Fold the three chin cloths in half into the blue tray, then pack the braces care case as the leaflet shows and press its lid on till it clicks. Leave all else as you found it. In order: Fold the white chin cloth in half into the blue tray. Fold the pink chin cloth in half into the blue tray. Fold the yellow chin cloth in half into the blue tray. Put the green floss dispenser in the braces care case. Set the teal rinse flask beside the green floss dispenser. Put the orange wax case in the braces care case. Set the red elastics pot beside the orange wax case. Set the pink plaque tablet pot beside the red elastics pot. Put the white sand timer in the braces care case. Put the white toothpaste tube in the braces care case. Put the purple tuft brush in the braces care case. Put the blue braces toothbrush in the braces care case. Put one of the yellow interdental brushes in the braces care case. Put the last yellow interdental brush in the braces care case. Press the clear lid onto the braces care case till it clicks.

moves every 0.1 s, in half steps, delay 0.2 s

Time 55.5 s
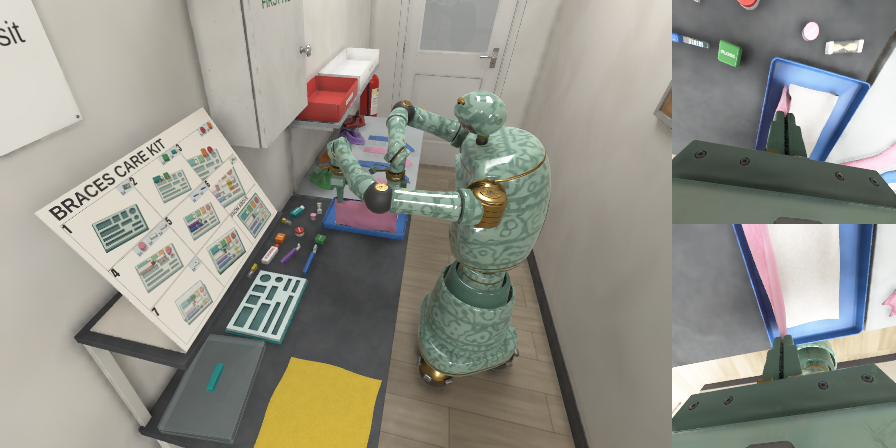C537 R551694532500600497524503597002e565626603 L503694544499600497524503597002e532646478

R508520527494500501500 L508520527494500501500
R508520527494500501500 L508520529494500501500
R510520526492500502500 L510520526494500501500
R508518525492500502500 L510520525493500504500
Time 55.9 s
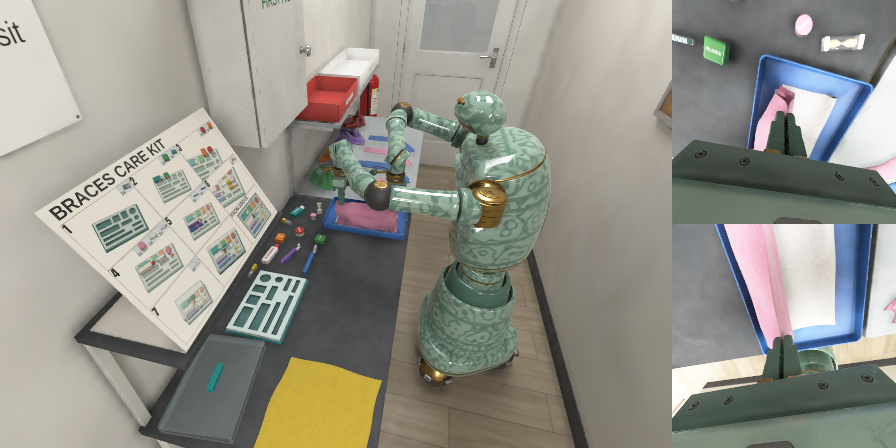C537 R552698537499600493524507597002e566630611 L504698549498600493524507597002e533648486

R508520525492500502500 L508522525493500504500
R508520525492500502500 L508522525492500502500
R508520525492500502500 L508520525492500502500
R510522525492500502500 L508520525492500502500
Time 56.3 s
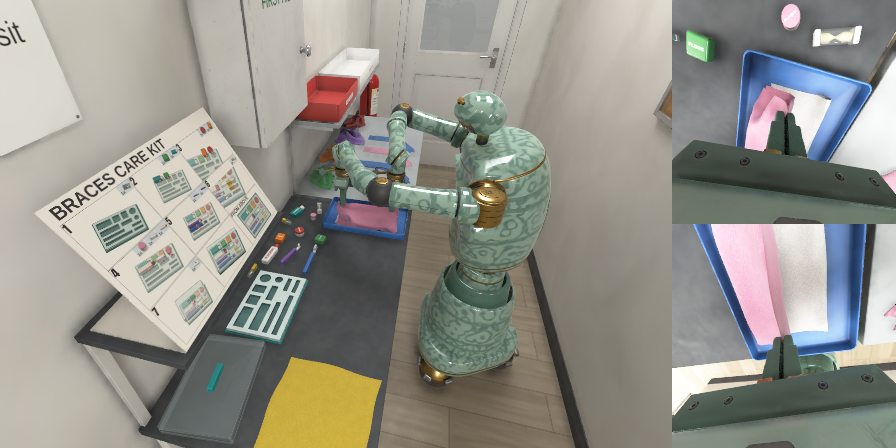C537 R553703543497599487524513596002e569634620 L506703555497599487524513596002e535650494

R508522525493500504500 L508522525492500502500
R507520523490500502500 L508522525492500502500
R507520523490500502500 L507522523493500504500
R507522523492500502500 L509524523493500504500
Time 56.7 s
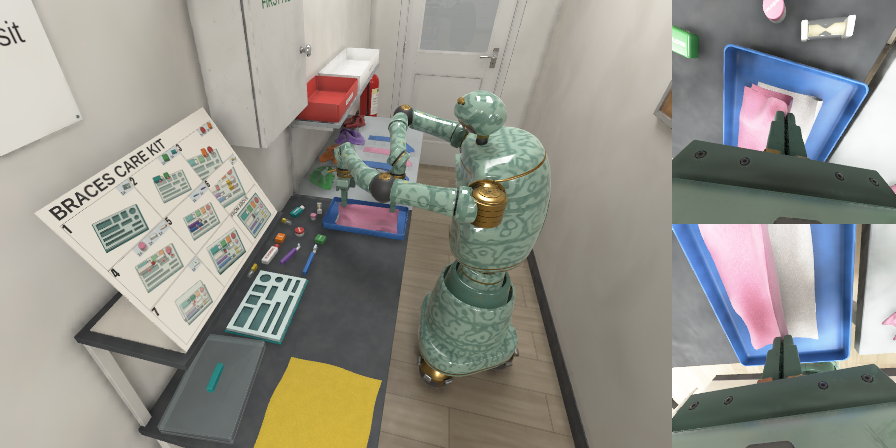C537 R555708548496598481524520595002e573639628 L507708560496598481524519595002e539652504

R507522523494500501500 L509524523492500502500
R507520521494500501500 L507522521494500501500
R508518519 L506520519496500501500
R505514513496500501500 L505516515497500503500
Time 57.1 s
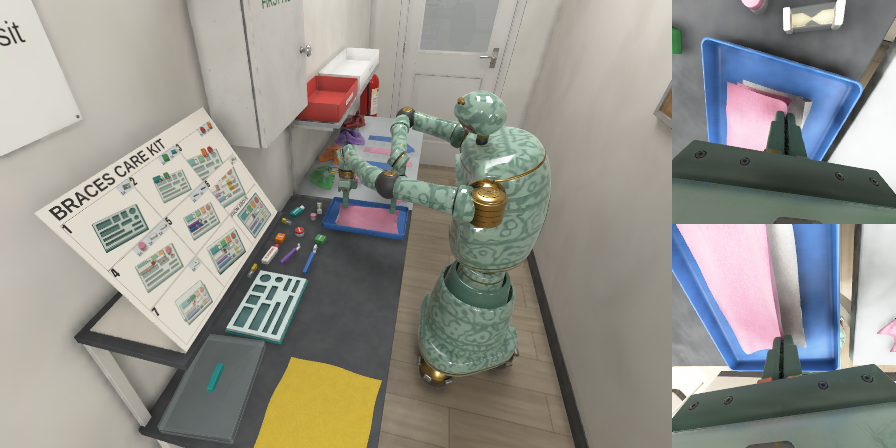C537 R556713554495597476523525594002e577643635 L509713565494597476523524594002e545655514

R504510509 L504512509
L501506504498500500500
L500500502
R500500500
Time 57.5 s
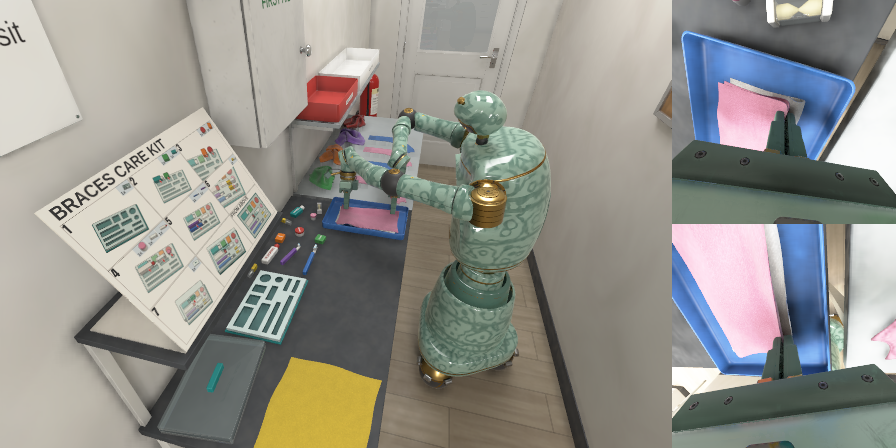C537 R557715556494596474523526594002e579645638 L509715568494596474523526594002e550656519

hold
hold
R502498500498500502500
R502498500500500502524 L502498500500500500524
R500498500 L502498500502500500500
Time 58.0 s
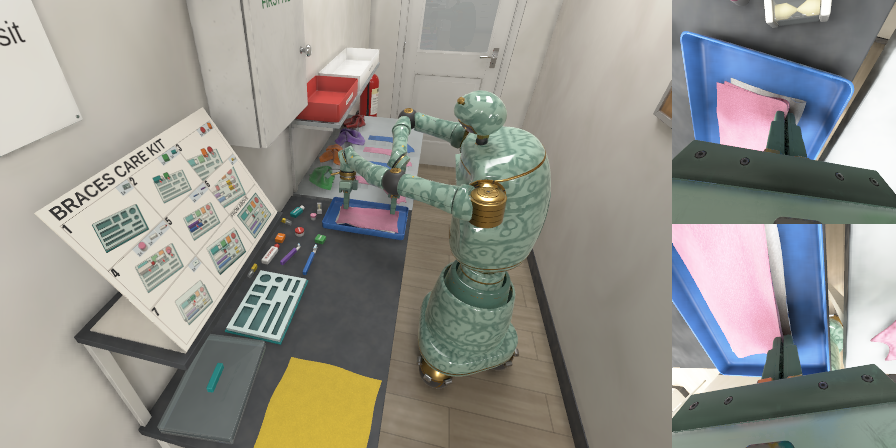C537 R557715556494596474523526594002e579645638 L509715568494596474523527594002e550656520

R500498502504500499500 L500498502504500499500
R501496504504500499500 L500496502504500499500
R501494506504500499500 L503492505504500499500
R501492506506500499500 L503492505506500499500
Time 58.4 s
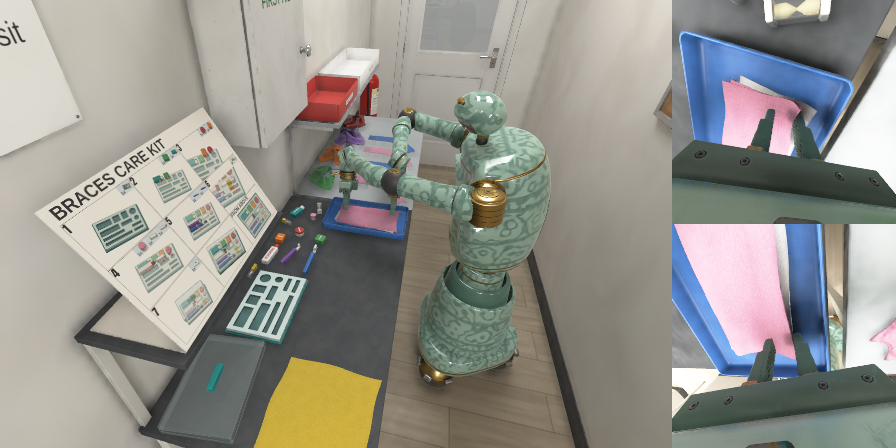C537 R557715556494597476523525594026e579644637 L509715568494597476523525594026e549656519

R503492505506500501500 L503492505506500499500
R503492503 L501492504504500499500
R503494503502500500500 L501494504502500500500
hold
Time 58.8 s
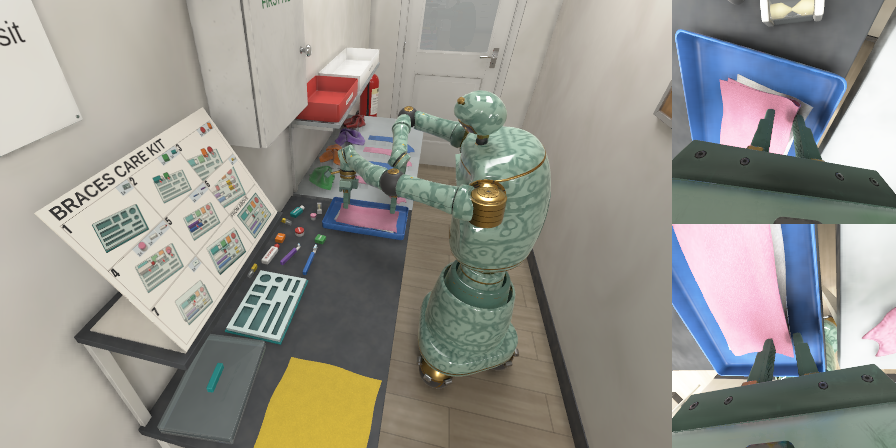C537 R557714557494598479523522595026e579642637 L510714569495598479523521595026e548655517

hold
hold
hold
R502488502504500499500 L502486500504500499500
R502476502506500499500 L500474500506500499500
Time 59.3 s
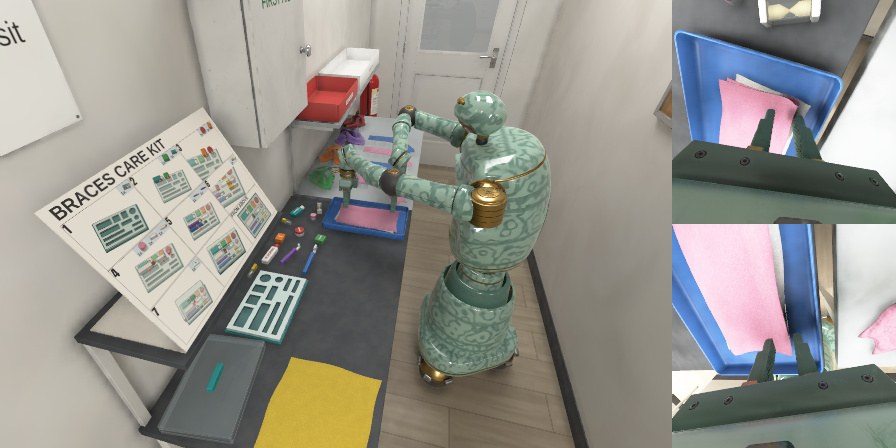C537 R557713558494598480523521595026e579642637 L510713570495598480524521595026e548655518

R502466500509500496500 L500464500510500498500
R502462502511500495500 L502458502512500497500
R500460498512500497500 L502456498510500498500
R498460490508500498500 L500458492508500498500
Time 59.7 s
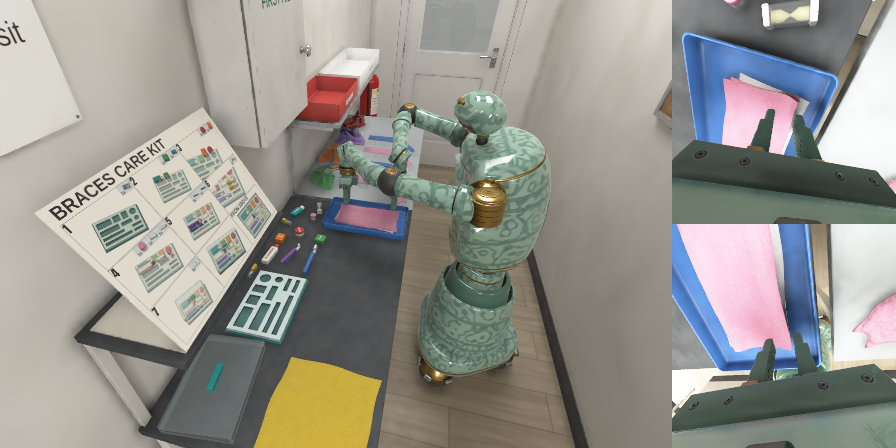C537 R557708558496599485524515596026e577636634 L510708570496599485524515596026e544652512

R496462480508500498500 L496460480508500498500
R494464473508500498500 L494462471508500498500
R489466461506500499500 L491464459506500499500
R490470453506500499500 L490468453506500499500
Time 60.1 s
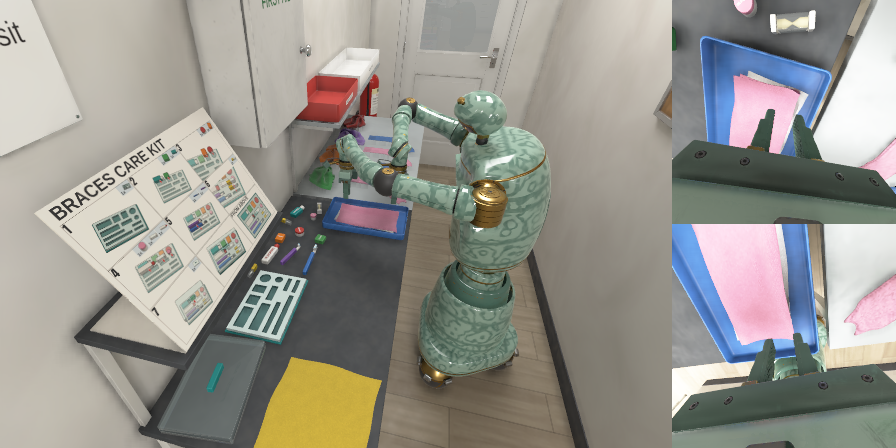C537 R557699555498600491524509597026e574629628 L509699567498600491524509597026e539648503

R486474444508500498500 L487472443506500499500
R484478436506500499500 L486474436506500499500
R485482434506500499500 L485480434506500499500
R487488439506500499500 L487488439506500499500
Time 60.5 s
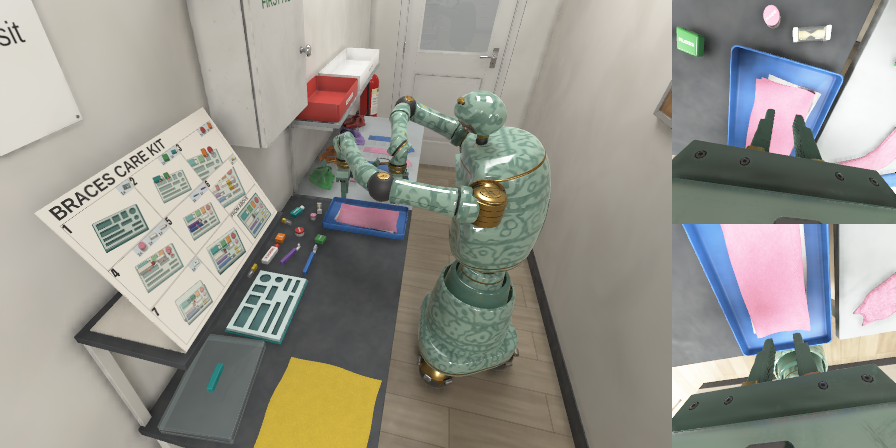C537 R554693545499600497524503597026e569625614 L507693556498600496524504597026e534646488

R487494450 L489494449504500499500
R492498463502500500500 L491498461502500498500
R498498480 L498498480
L501498494500500500500
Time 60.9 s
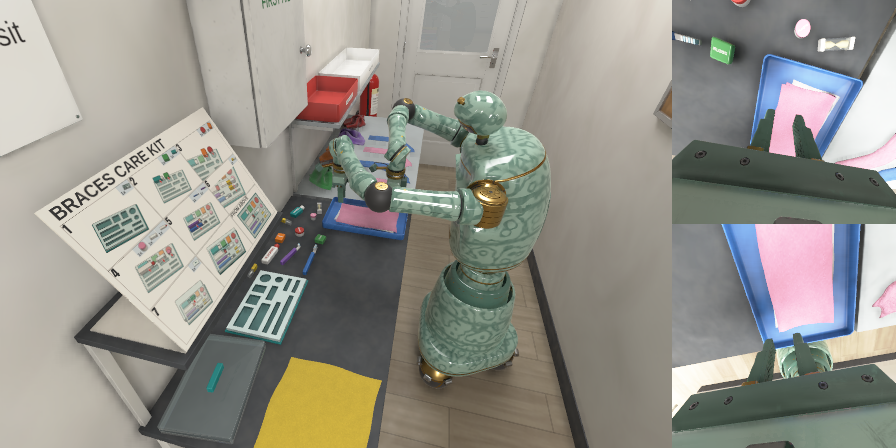C537 R551691532500600500524500597026e566623601 L504691544499600500524500597026e531646476

hold
hold
R500500500
B500503500
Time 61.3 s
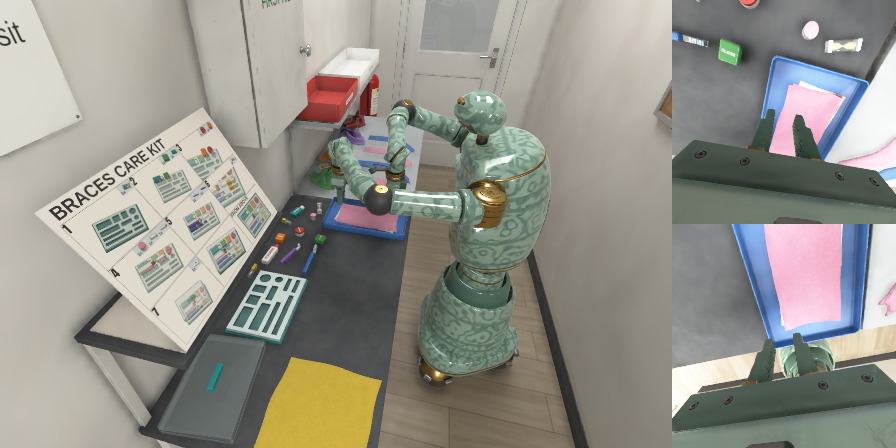C537 R550691531501600500524500597026e565623600 L503691542500600500524500597026e531646475

B500508500
B499513500
B499518500
B499524500
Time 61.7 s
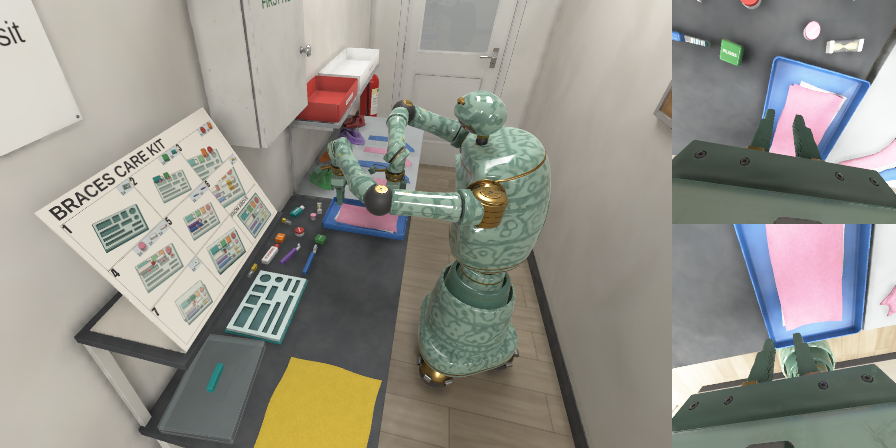C537 R550691529500600500524500597026e565624597 L503691540500600500524500597026e531646472

B499529500
B499534500
B499538500
B498543500
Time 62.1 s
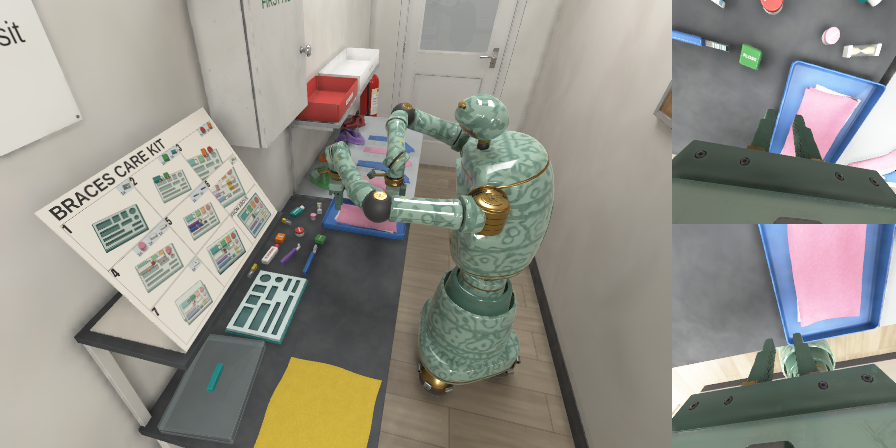C537 R548691518500600500524500597026e562624585 L501691529500600500524500597026e528646460

B498547500
B498551500
B498554500
B497557500
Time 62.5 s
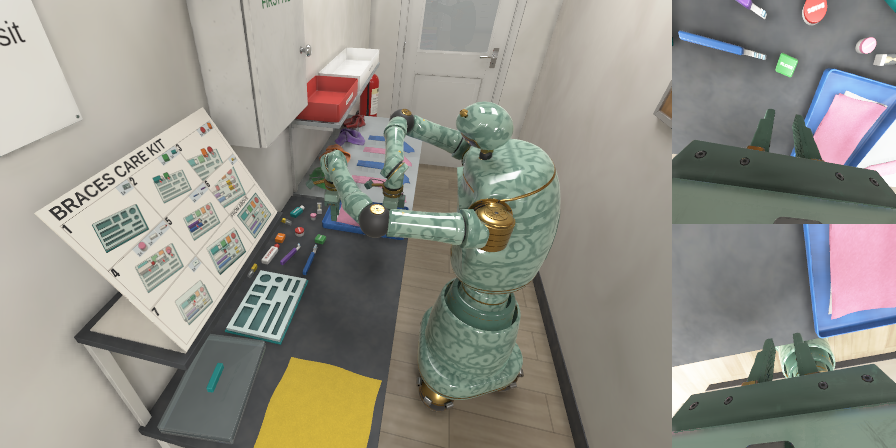C537 R544691499500600500524500597026e558623566 L497691510500600500524500597026e524646440

B497560501
B498562501
B498564500
B497565500
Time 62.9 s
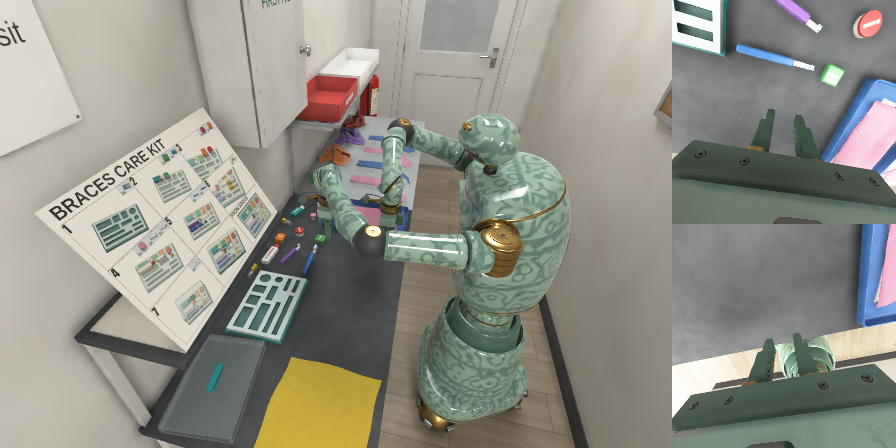C537 R539691474500600500524500597026e553623540 L492691485500600500524500597026e519646415

B497566500
B497567500
B497567500
B498566501
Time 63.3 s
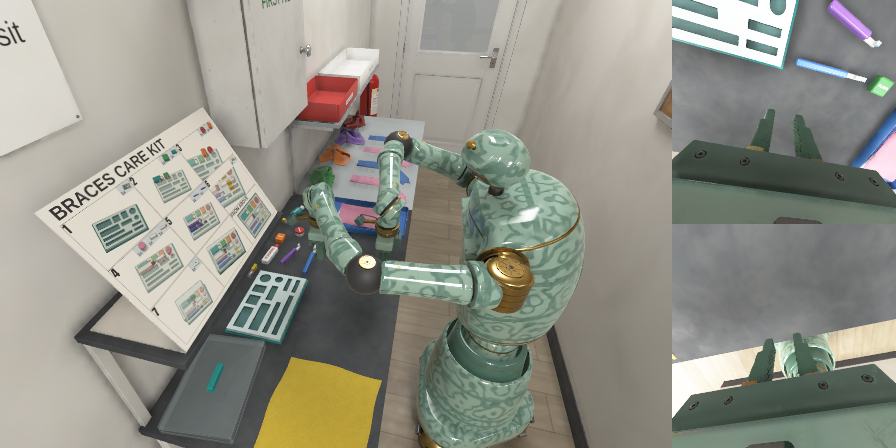C537 R533691446500600500524500597026e547623512 L486691457500600500524500597026e514646387

B498565501
B497564500
B497563500
B498561500
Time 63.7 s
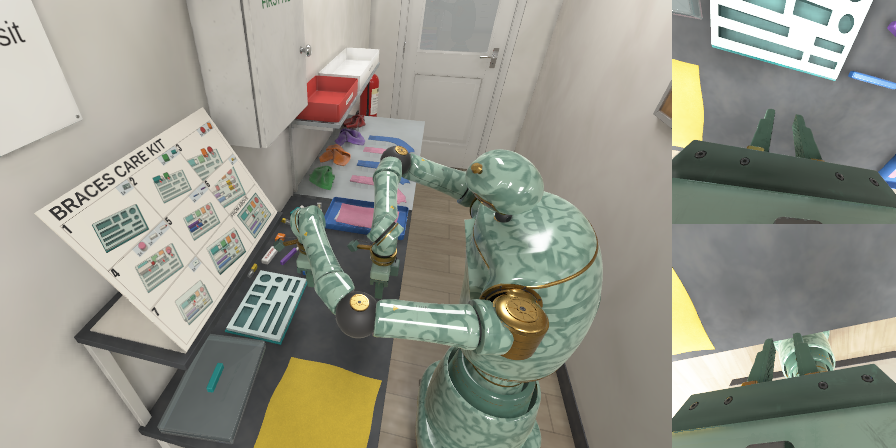C537 R527691418501600500524500597026e542624484 L480691429500600500524500597026e508646359

B498558500
B498554500
B498551500
B498547501
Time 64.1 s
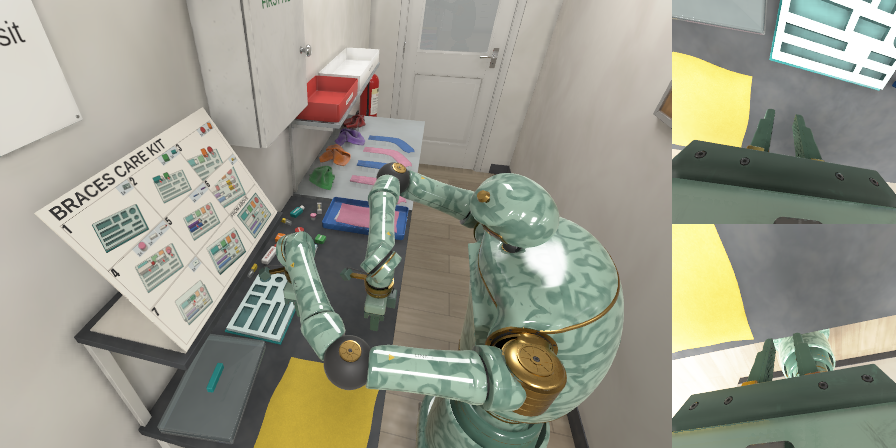C537 R522691392501600500524500597026e536624459 L475691403500600500524500597026e503646334

B498543501
B498539500
B499534500
B499529500
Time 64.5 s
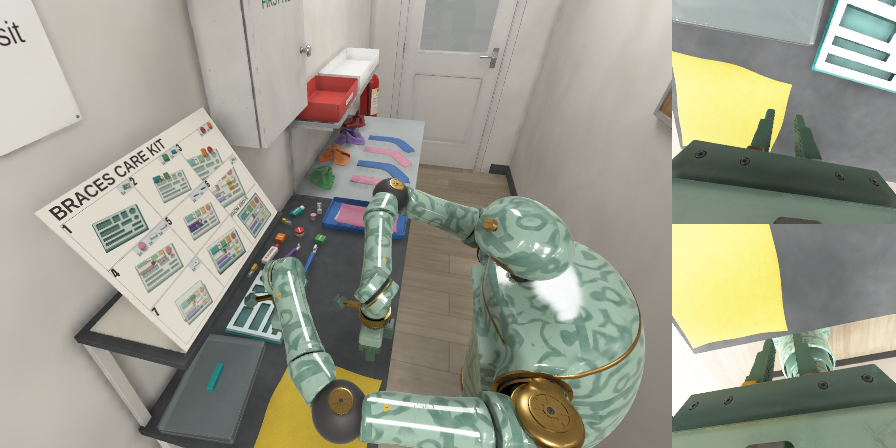C537 R518691372501600500524500597026e533623440 L471691383500600500524500597026e499646315

B499525500
B499520500
B499514500
B500508500
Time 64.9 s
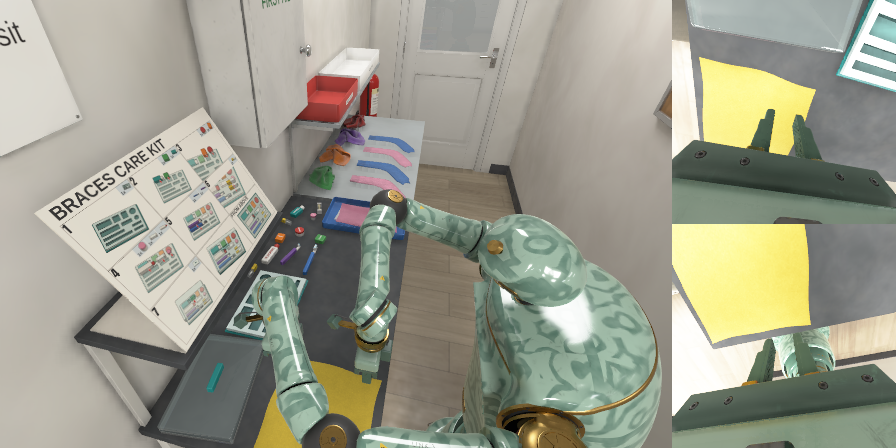C537 R516691360500600500524500597026e530623429 L469691371500600500524500597026e497646304

hold
hold
hold
hold
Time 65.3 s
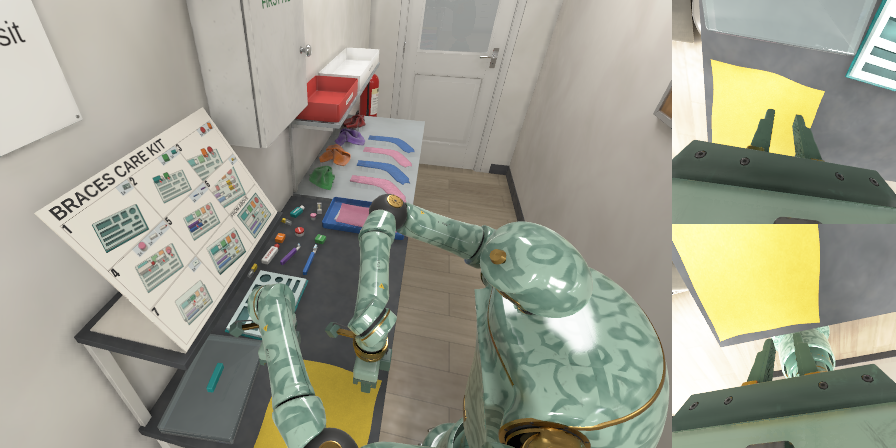C537 R515691357501600500524500597026e530623427 L468691369500600500524500597026e497646302

hold
hold
R502500498500500500529 L500500500500500500529
R498508492 L499508494
R494518483 L495518487
